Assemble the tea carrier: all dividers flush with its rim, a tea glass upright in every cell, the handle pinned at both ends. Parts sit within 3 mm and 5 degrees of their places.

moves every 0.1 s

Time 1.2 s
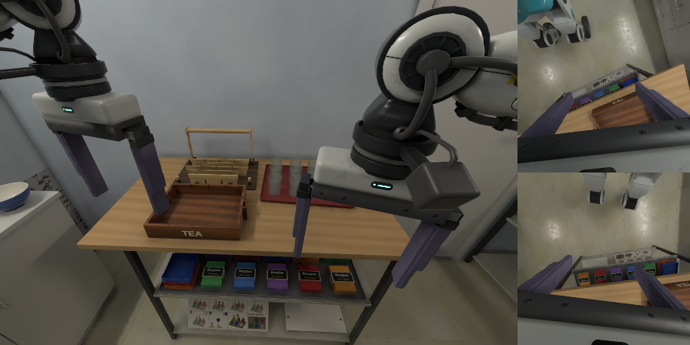C532 R537567295500600500406500533128e602510261 L449555318500600500406500533128e390493272 E519532

hold
B501500503
B505500510
B510500519
B515500529
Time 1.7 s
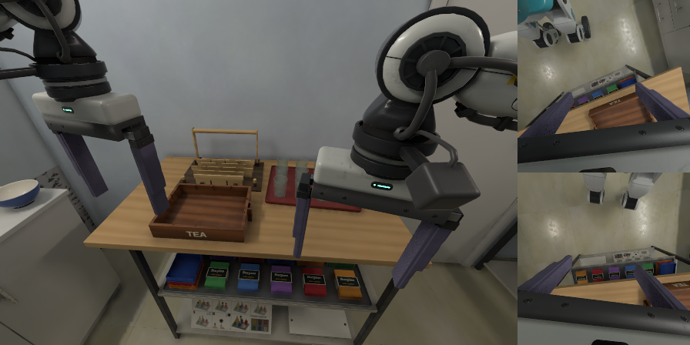C532 R537567295500600500406500533128e603510259 L449554318500600500406500533128e390493273 E519532

B519501538
R499500501 L499500500 B523501547
B527501555
B530502562
B533502567
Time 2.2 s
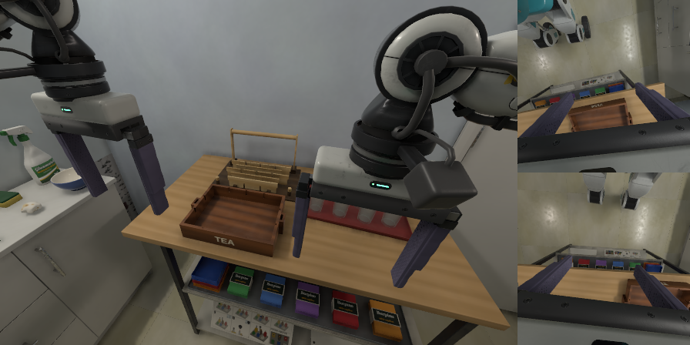C532 R536567296500600500406500533128e603510256 L449554318500600500406500533128e390494273 E519532

L499501500 B535502572
B537503576
B539503578
B539503579
B539503579
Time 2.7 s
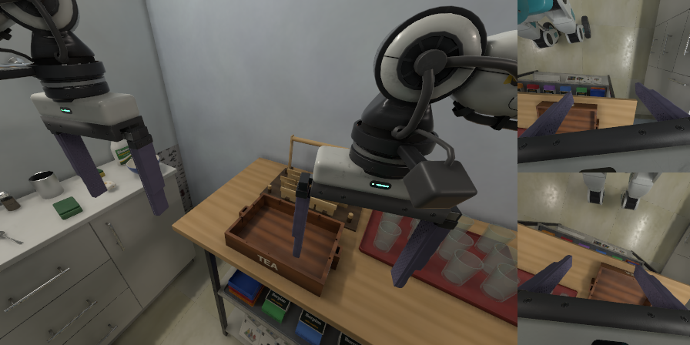C532 R536567295500600500406500533128e602510261 L449555318500600500406500533128e389494272 E519532

B538503579
R499500500 B537503577
B536502573
B534502567
B531502562
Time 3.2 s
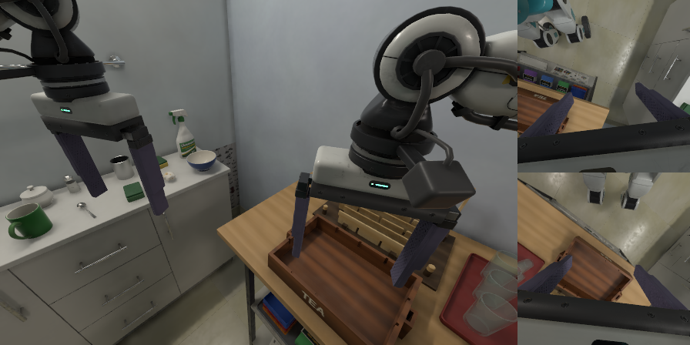C532 R536567296500600500406500533128e602510257 L449555318500600500406500533128e390494273 E519532

B527502556
B523501548
B519500539
R501500499 L501499500 B515500531
B511500522
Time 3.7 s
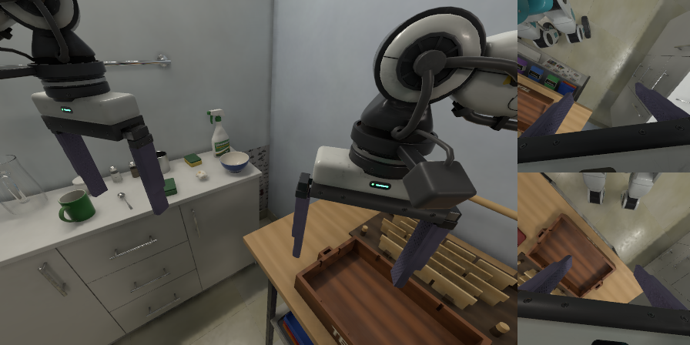C532 R536567295500600500406500533128e602510259 L449554318500600500406500533128e390494272 E519532

B506500512
R501499499 L501500499
hold
hold
hold
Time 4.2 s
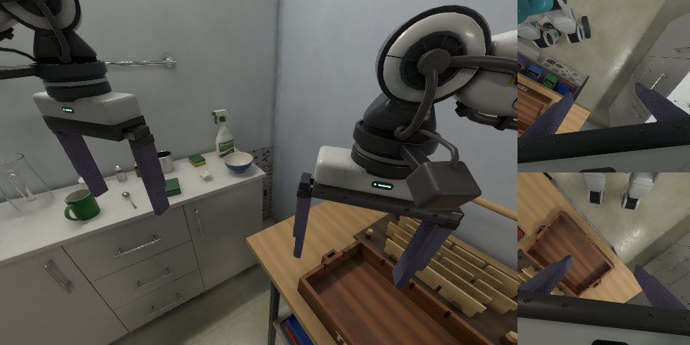C532 R537567295500600500406500533128e602510261 L449555318500600500406500533128e390493272 E519532

hold
E493503
E471511
E439522
E409534
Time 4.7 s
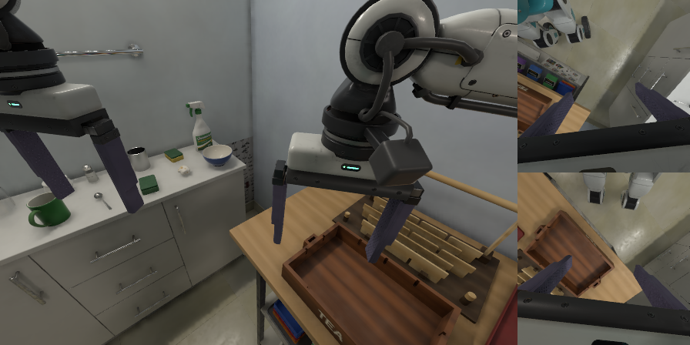C535 R526566300500600500402500519128e596509276 L436553309500600500402500519128e384492254 E511536

E392540
E393540
E414532
E447519
hold
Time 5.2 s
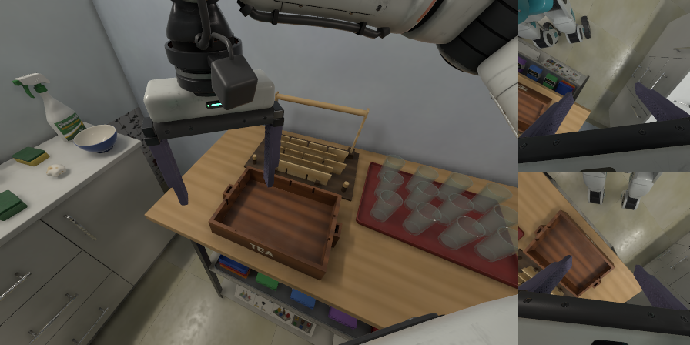C545 R491562304500600500404500472128e565505314 L407550271500600500404500472128e385488200 E484545

hold
hold
hold
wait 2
R504503507499505501460
R508507514499511501460
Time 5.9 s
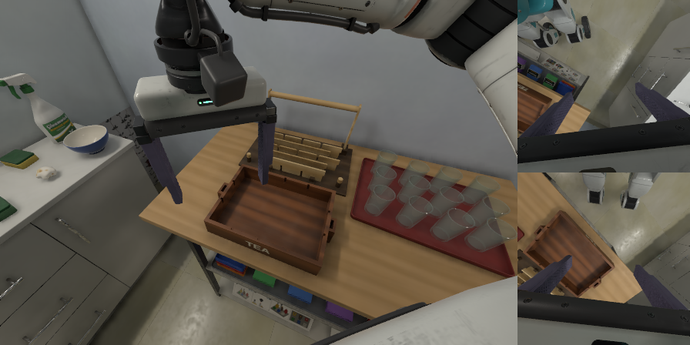C545 R490562305499600499404499473128e564506316 L406550270500600500404500471128e386488198 E483546

R512511520499515502460
R513512523498517502500
R514512524498518502460
R514512525498519502460
R514512525498519502460
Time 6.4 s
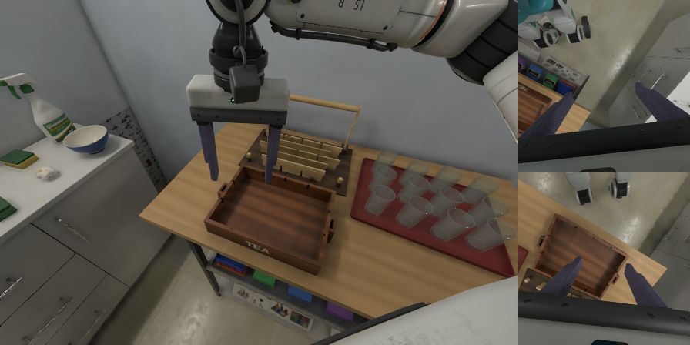C545 R497569318495600497400495505088e575511317 L406549270500600500404500471128e386488198 E483546

R514512525498518502460
R514512525499518502460
R514512524499519502470
R514512524498519502500
R514512525498518502500e514505497
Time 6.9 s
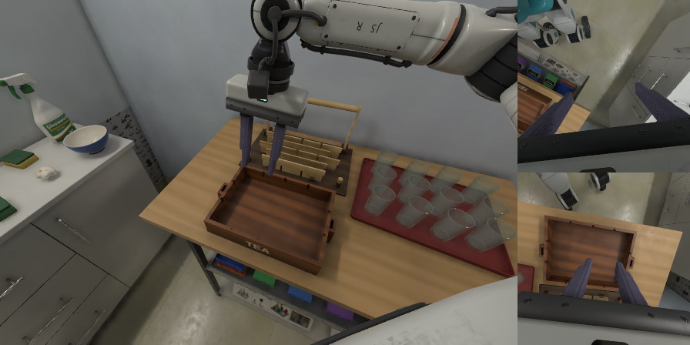C545 R504575330491599496407493537048e584517316 L406549270500600500404500471128e386488198 E483546

R514512525499518502500
R514512525499518502500
R514512525498518502500
R514513525498519502500
R513512525499519502500
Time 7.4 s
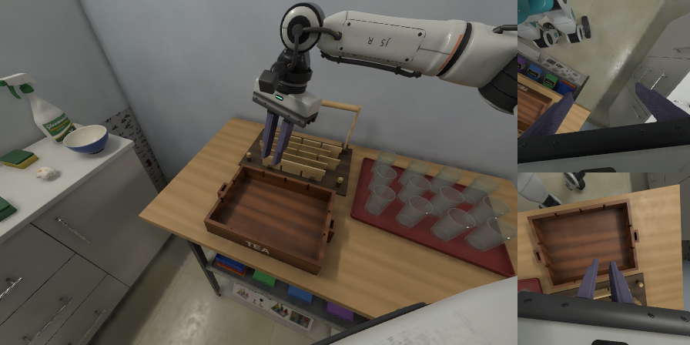C545 R513582345484599496429492570022e590520315 L406549270500600500404500471128e386488198 E483546

R514512525499518502500
R514512525498518502500
R514512525498519502500
R514512526499519502500
R514512526499518502500
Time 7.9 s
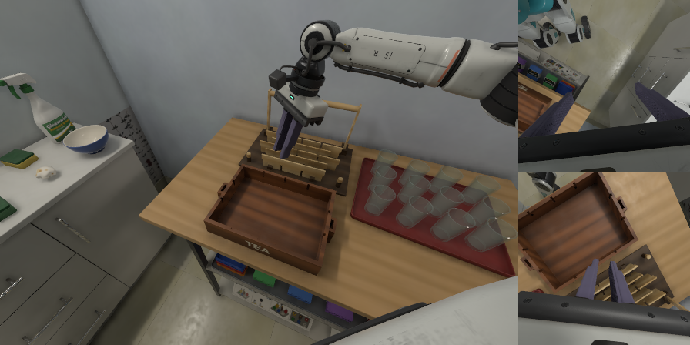C545 R520589359480598499458492590022e594524314 L406549270500600500404500471128e386488198 E483546

R514513525498518502500
R514512525498519502500
R514512525499519502500
R514512526499518502500
R514512526499518502500
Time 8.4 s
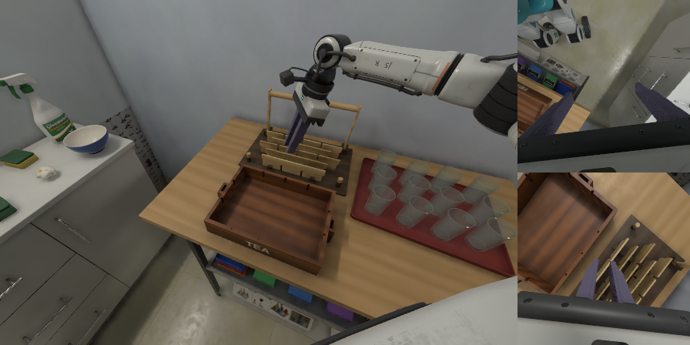C545 R528595373476597503492495600022e594528314 L406549270500600500404500471128e386488198 E483546

R514512525499519502500
R514512525499519502500e495504503
R514512526498518502500e492504503
R514512525498518502500e491506503
R513512523499517502500e492506503
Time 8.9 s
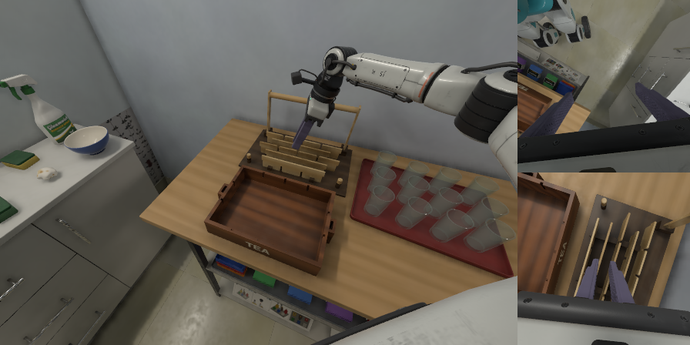C545 R536603387474596508527499596022e590532316 L406550270500600500404500471128e385489198 E483546

R509515516500512501500
R505515509500506500500
R502511504500502500500
hold
hold
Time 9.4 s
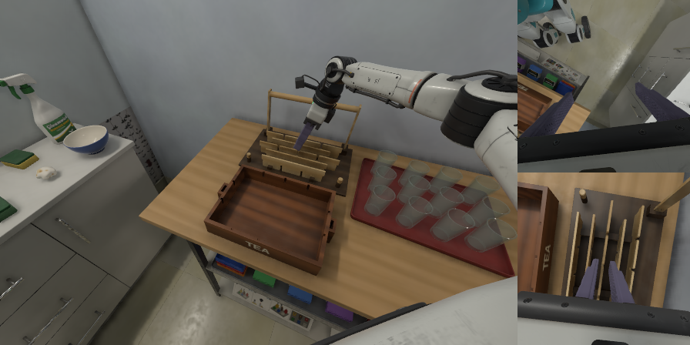C545 R539608391474596510538501592022e588535317 L406550270500600500404500471128e386488198 E483546

hold
hold
R501506499
R502513499
R502516499
